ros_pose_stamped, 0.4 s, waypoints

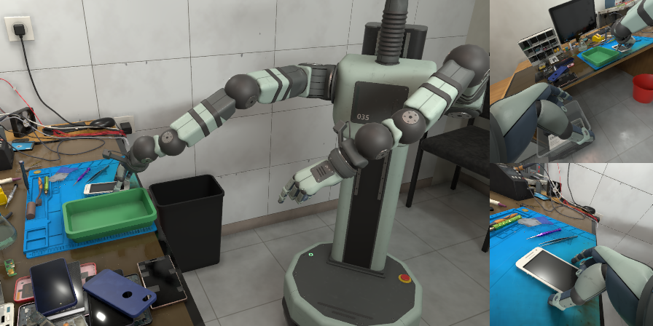R 494 -660 14, 29 -40 -87, -82 -57 -1, 48, tips 13 -2 104, 13 81 104, 5 36 62, -8 34 56. L 564 -110 151, -33 -36 -87, -75 67 1, 46, tips 13 1 105, 13 -80 106, 5 -36 63, -8 -33 56. Camera 1339 74 622, -83 -33 -45, -38 93 1
right_pose: {position: {x: 0.4938, y: -0.6598, z: 0.0139}, orientation: {x: 0.856, y: -0.450, z: 0.227, w: 0.113}}
right_gripper: {position: 0.0479}
right_thumb: {thumb_x: 0.0128, thumb_y: -0.0020, thumb_z: 0.1037}
right_index: {index_x: 0.0126, index_y: 0.0808, index_z: 0.1042}
right_middle: {middle_x: 0.0055, middle_y: 0.0363, middle_z: 0.0624}
right_ring: {ring_x: -0.0084, ring_y: 0.0336, ring_z: 0.0556}
left_pose: {position: {x: 0.5643, y: -0.1097, z: 0.1508}, orientation: {x: 0.396, y: -0.883, z: 0.098, w: 0.232}}
left_gripper: {position: 0.0463}
left_thumb: {thumb_x: 0.0128, thumb_y: 0.0007, thumb_z: 0.1049}
left_index: {index_x: 0.0126, index_y: -0.0799, index_z: 0.1057}
left_middle: {middle_x: 0.0050, middle_y: -0.0364, middle_z: 0.0627}
left_ring: {ring_x: -0.0084, ring_y: -0.0334, ring_z: 0.0559}

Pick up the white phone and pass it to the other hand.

right_pose: {position: {x: 0.4960, y: -0.6593, z: 0.0122}, orientation: {x: 0.856, y: -0.450, z: 0.227, w: 0.113}}
right_gripper: {position: 0.0391}
right_thumb: {thumb_x: 0.0129, thumb_y: 0.0041, thumb_z: 0.0962}
right_index: {index_x: 0.0126, index_y: 0.0736, index_z: 0.0961}
right_middle: {middle_x: 0.0047, middle_y: 0.0364, middle_z: 0.0629}
right_ring: {ring_x: -0.0084, ring_y: 0.0336, ring_z: 0.0557}
left_pose: {position: {x: 0.5643, y: -0.1098, z: 0.1506}, orientation: {x: 0.396, y: -0.883, z: 0.098, w: 0.232}}
left_gripper: {position: 0.0464}
left_thumb: {thumb_x: 0.0127, thumb_y: 0.0009, thumb_z: 0.1049}
left_index: {index_x: 0.0127, index_y: -0.0804, index_z: 0.1054}
left_middle: {middle_x: 0.0050, middle_y: -0.0364, middle_z: 0.0628}
left_ring: {ring_x: -0.0084, ring_y: -0.0334, ring_z: 0.0560}
